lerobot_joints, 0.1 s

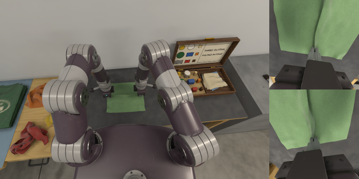R joints -22 71 -10 107 -2 13 -70, 432 -40 19, 0 -1 -100, 100 6 0, 2. L joints -2 42 42 85 -1 12 -83, 420 179 18, 0 0 -100, -100 -7 0, 3. Torso joints 836. Base. Head 0 60. Camera 10 1 834, 49 0 -87, 0 -100 0
{"right_j1.pos": -22.1, "right_j2.pos": 70.6, "right_j3.pos": -10.1, "right_j4.pos": 106.5, "right_j5.pos": -2.1, "right_j6.pos": 13.1, "right_j7.pos": -69.5, "right_grip.pos": 2, "left_j1.pos": -1.7, "left_j2.pos": 42.0, "left_j3.pos": 41.6, "left_j4.pos": 84.5, "left_j5.pos": -0.7, "left_j6.pos": 11.7, "left_j7.pos": -83.4, "left_grip.pos": 3, "t1.pos": 835.5, "forward.pos": 0.0, "left.pos": 0.0, "turn_left.pos": 0.0, "pan.pos": 0.0, "tilt.pos": 60.2}

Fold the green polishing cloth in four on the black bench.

{"right_j1.pos": -22.3, "right_j2.pos": 67.6, "right_j3.pos": -10.1, "right_j4.pos": 108.7, "right_j5.pos": -2.9, "right_j6.pos": 13.6, "right_j7.pos": -68.5, "right_grip.pos": 0, "left_j1.pos": -1.8, "left_j2.pos": 38.5, "left_j3.pos": 41.6, "left_j4.pos": 87.0, "left_j5.pos": -0.3, "left_j6.pos": 12.5, "left_j7.pos": -83.6, "left_grip.pos": 6, "t1.pos": 835.8, "forward.pos": 0.1, "left.pos": 0.2, "turn_left.pos": 0.0, "pan.pos": 0.0, "tilt.pos": 60.2}
